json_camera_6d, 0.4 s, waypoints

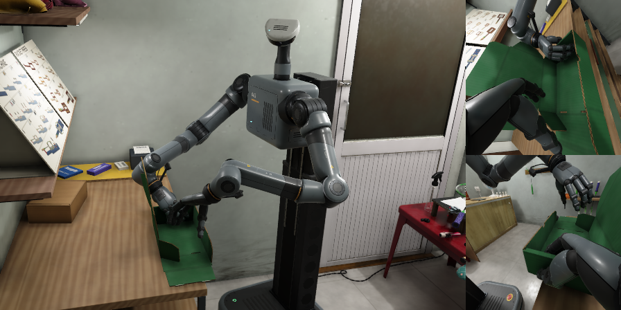R -188 227 1640, 56 69 46, 33 32 -89, 4, tips 15 38 123, 25 58 125, 6 58 124, -14 59 119. L -145 233 1385, -31 95 5, 78 29 -56, 92, tips 17 10 123, 28 -98 125, 6 -98 124, -17 -99 121. Base. Camera 807, 4 -94 -34
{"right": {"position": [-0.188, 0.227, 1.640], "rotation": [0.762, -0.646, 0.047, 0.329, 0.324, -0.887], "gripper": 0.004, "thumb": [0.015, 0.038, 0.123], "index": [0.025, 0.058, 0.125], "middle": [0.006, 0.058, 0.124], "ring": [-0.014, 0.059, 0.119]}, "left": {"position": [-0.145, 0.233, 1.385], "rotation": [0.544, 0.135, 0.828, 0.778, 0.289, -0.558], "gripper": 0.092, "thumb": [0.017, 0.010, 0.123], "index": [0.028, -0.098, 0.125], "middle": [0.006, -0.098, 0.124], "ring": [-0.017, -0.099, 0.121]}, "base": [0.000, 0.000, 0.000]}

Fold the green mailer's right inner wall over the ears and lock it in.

{"right": {"position": [-0.186, 0.233, 1.643], "rotation": [0.728, -0.685, 0.018, 0.342, 0.340, -0.876], "gripper": 0.000, "thumb": [0.021, 0.066, 0.109], "index": [0.024, 0.040, 0.117], "middle": [0.006, 0.052, 0.121], "ring": [-0.014, 0.058, 0.119]}, "left": {"position": [-0.133, 0.238, 1.376], "rotation": [0.323, -0.015, 0.946, 0.916, 0.255, -0.309], "gripper": 0.076, "thumb": [0.017, -0.006, 0.127], "index": [0.028, -0.090, 0.126], "middle": [0.006, -0.094, 0.125], "ring": [-0.017, -0.098, 0.121]}, "base": [0.000, 0.000, 0.000]}
